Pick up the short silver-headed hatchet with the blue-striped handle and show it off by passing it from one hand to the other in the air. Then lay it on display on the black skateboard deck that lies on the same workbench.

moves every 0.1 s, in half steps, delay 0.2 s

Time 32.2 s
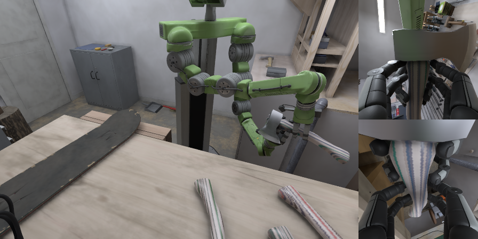C533 R629622409529595512552474581028t519477646i518521646m482525646r482478646e556583451 L614617415499409459447535423049t519532646i518467646m482469646r482530646e597647512

L498502504t500505500i500496500m500495500r500506500
L497508507t500511500i500491500m500489500r500511500
L498518513i500491500
L497532518
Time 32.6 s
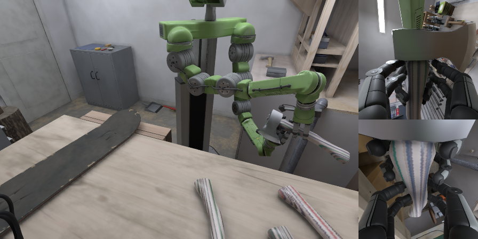C533 R629622409529595512552474581028t519477646i518521646m482525646r482478646e555583451 L614617415499409459447535423054t519535646i518464647m482465646r482535646e597647511

R492492502 L498542523i500497500
R480490503498502504500 L499546524
R462488500492504502500 L498542523
R440486497488508503500 L497532518
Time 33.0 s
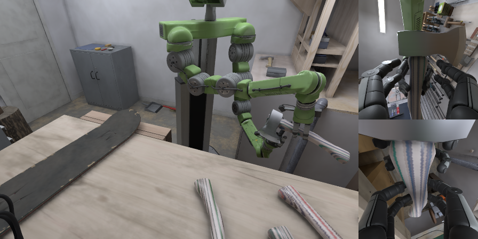C533 R629621409529595512552474581028t519477646i518521646m482525646r482478646e555583451 L614624418499409459447535423073t519545646i518455647m482455646r482545646e598647512

R418484496483512503500 L498518513
R399474496480516503500 L497506507
R389474495478516502500
R387476492477516505500i500460476m500457479
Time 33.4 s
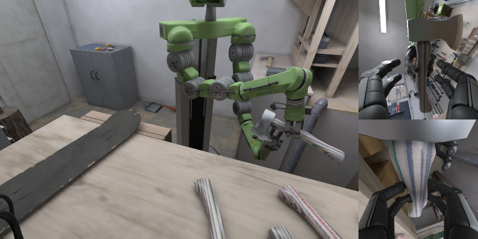C533 R618619408530595502557481580028t519477646i518521646m482525646r482478646e548590456 L615632422499409459447535423074t519545646i518455647m482455646r482545646e598647510

R387482492478518506500
R387480492479518508500
R387482492480518510500
R390482493482518509500e456530527
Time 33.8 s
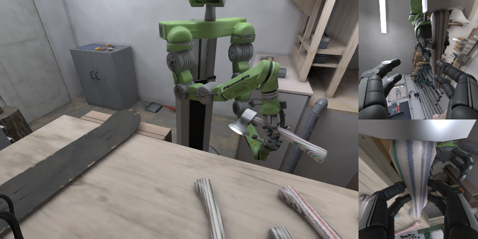C533 R595615405530593481566493575028t519477646i518521646m482525646r482478646e533599465 L614632422499409459447535423074t519545646i518455647m482455646r482545646e598646510

R387484492482520509500e462538519 Le501500497
R387484492483520510500e464530518
R389484491486520511500e463518520
R389488491488520512500e463516520 Le500504500
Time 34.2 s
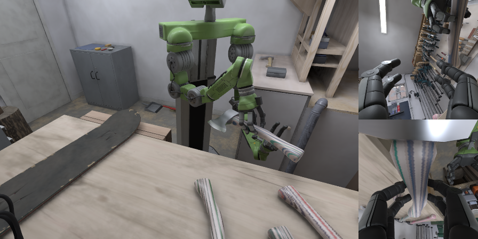C533 R572612403525590464576506565028t519477646i518521646m482525646r482478646e522607472 L614632422499409459447535423074t519545646i518455647m482455646r482545646e598647511

R389486491488520512500e467516515 Le501498497
R389488491490522511500
R389490491490522511500
R387490492492522510500
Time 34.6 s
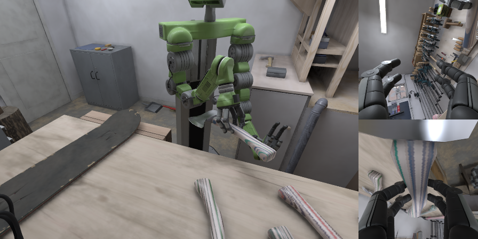C533 R551610401516586452583515554028t519477646i518521646m482525646r482478646e514613476 L614632422499409459447535423074t519545646i518455647m482455646r482545646e598647510

R387490492495522510500
R389492491496522509500t499529486i501459475m501457478r501542477
R389494491497524507500
R389496491499524506500
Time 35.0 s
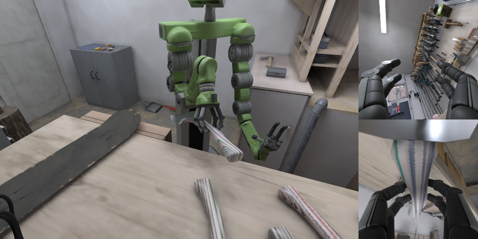C533 R525608398503582443590523538028t519478646i518521646m482525646r482478646e507616479 L614632422499409459447535423074t519545646i518455647m482455646r482545646e598647510

R386494490500524507500
R387494492500524504500
R387498492502524503500
R389498491503524501500i501459475m501457479r501542477
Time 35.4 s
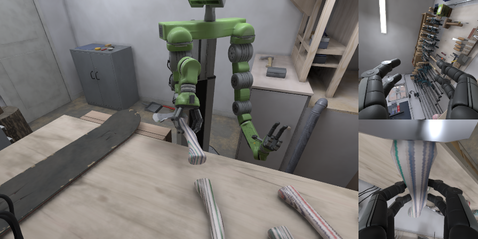C533 R501607395492580441594525522028t519477646i518521646m482525646r482478646e502618479 L614632422499409459447535423074t519545646i518455647m482455646r482545646e598647510

R389498491504524500500e471484483
R392498492505524497500e468480482
R393498493505524497500e465482477
R392500492504526495500e461484470
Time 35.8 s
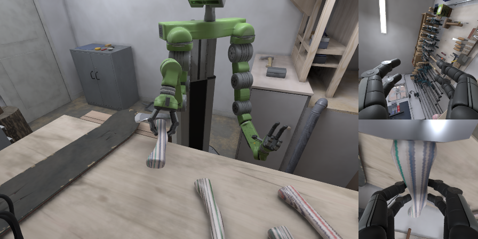C533 R480608393485580442597524508028t519478646i518521646m482525646r482478646e495618475 L614632422499409459447535423074t519545646i518455647m482455646r482545646e598647510

R390500493506526494500
R390500493505524492500
R392502492504524491500
R392502492505526490500
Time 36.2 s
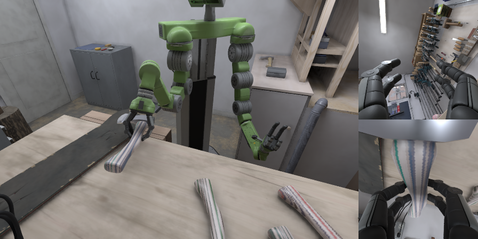C533 R454609390478583448598518489028t519477646i518521646m482525646r482478646e486615470 L614632422499409459447535423074t519545646i518455647m482455646r482545646e598647510

R392502492504526488500
R392502492503524489500
R392502492502524487500
R392502492502524485500
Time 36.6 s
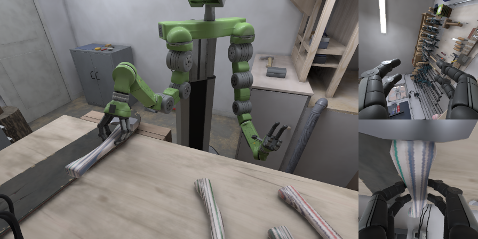C533 R430611388477585453595510472028t519477646i518521646m482525646r482478646e474612463 L614632422499409459447535423074t519545646i518455647m482455646r482545646e598647510

R399502492501524486500
R411502493502522487500
R431500495502516492500
R454496498501510494500i501459475m501458479r501542477
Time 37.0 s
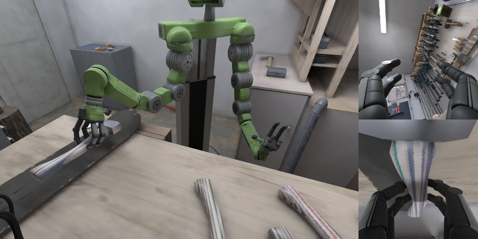C533 R407613385479588456590499456028t519477646i518521646m482525646r482478646e460606458 L614632422499409459447535423074t519545646i518455647m482455646r482545646e598647510

R475494501502508496500
R492492502
hold
hold
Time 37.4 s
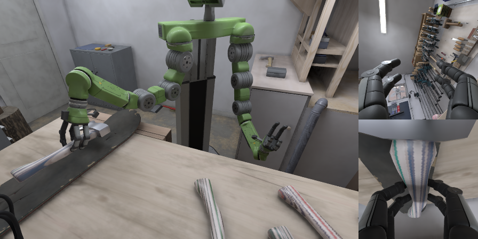C533 R396614384480588458586494448028t519477646i518521646m482525646r482478646e453602456 L614632422499409459447535423074t519545646i518455647m482455646r482545646e599647510

R504494502504500500500
hold
R502492503
R502492503504500500500
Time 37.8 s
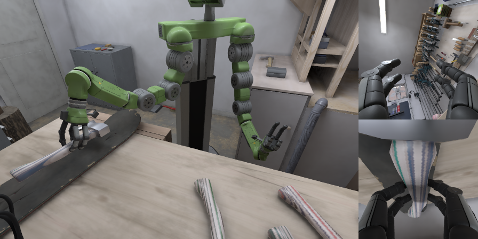C533 R395614384480589458585494447028t519477646i518521646m482525646r482478646e453602456 L614632422499409459447535423074t519545646i518455647m482455646r482545646e598646510

hold
L501498502
Ri501459474m501458479r501541477
Ri501459474m501458479r501541477
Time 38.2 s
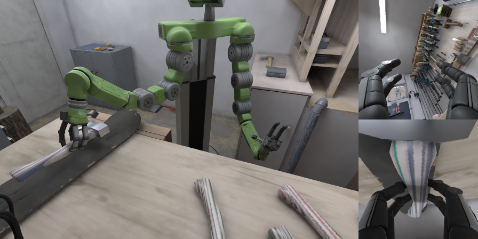C533 R395614384480589459585495447028t519477646i518521646m482525646r482478646e453602455 L614632422499409459447535423074t519545646i518455647m482455646r482545646e598647510

Ri501459474m501458479r501541477
Ri501459474m501458479r501541477
Ri501459474m501458479r501541477
R501502506503498498500i501459474m501458479r501541477
R501512506i501459474m501458479r501541477
R502530508500498496500i501459474m501458479r501541477
R502542508495496496500i501459474m501458480r501541478
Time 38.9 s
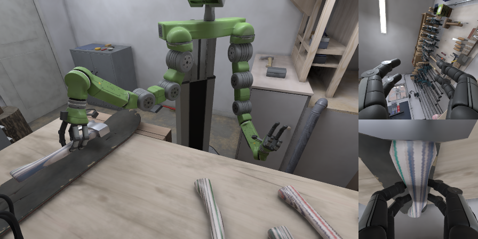C533 R395615384480589459585495448028t519477646i518521646m482525646r482478645e453602455 L614632422499409459447535423074t519545646i518455647m482455646r482545646e598646510

R501546509496496498500i501459474m501458479r501541477
R501540509499496498500i501459474m501458480r501541478
R501528506i501459474m501458480r501541478
R503518505502500499500i501459474m501458480r501541478
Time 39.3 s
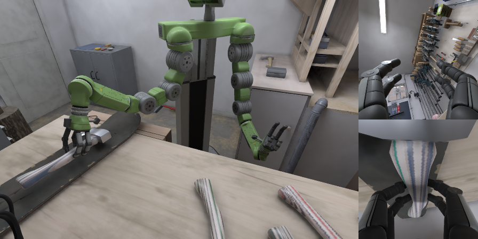C533 R395624385483588455586491450028t519477646i518521646m482525646r482478645e454609459 L614632422499409459447535423074t519545646i518455647m482455646r482545646e598646510

R502508503502500499500i501459474m501458480r501541478
R503504505i501459474m501458480r501541478
Ri501458474m501458480r501541478
Ri501459474m501458480r501541478
